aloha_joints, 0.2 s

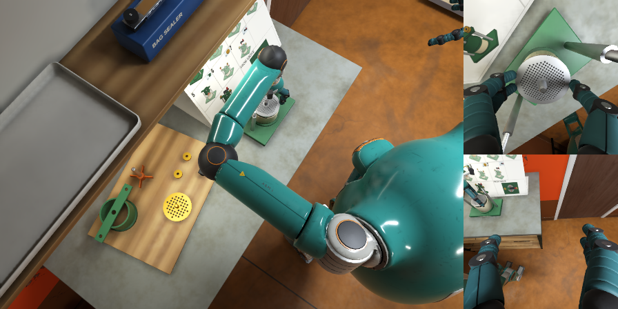R joints 4 73 68 136 103 -98 110, 320 -375 312, 66 25 -71, 35 -94 0, 126, tips 0 -75 146, 12 74 147, -12 74 147. L joints 95 44 -69 93 -91 92 -52, 492 78 89, -2 1 -100, -50 -87 0, 84, tips 0 55 146, 12 -46 147, -12 -47 146. Torso joints 456. Base. Camera 159 435 1048, 25 -17 -95, -58 -81 -1
[1.652, 0.768, -1.204, 1.615, -1.589, 1.607, -0.902, 0.67, 0.000, 0.055, 0.146, 0.012, -0.046, 0.147, -0.012, -0.047, 0.146, 0.071, 1.275, 1.181, 2.377, 1.804, -1.714, 1.923, 1.00, 0.000, -0.075, 0.146, 0.012, 0.074, 0.147, -0.012, 0.074, 0.147, 0.456, 0.000, 0.000, 0.000]

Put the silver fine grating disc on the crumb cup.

[1.646, 0.765, -1.208, 1.612, -1.594, 1.603, -0.904, 0.55, 0.000, 0.050, 0.146, 0.012, -0.042, 0.146, -0.012, -0.042, 0.147, 0.071, 1.275, 1.181, 2.377, 1.804, -1.714, 1.923, 1.00, 0.000, -0.075, 0.146, 0.012, 0.074, 0.147, -0.012, 0.074, 0.147, 0.456, 0.000, 0.000, 0.000]
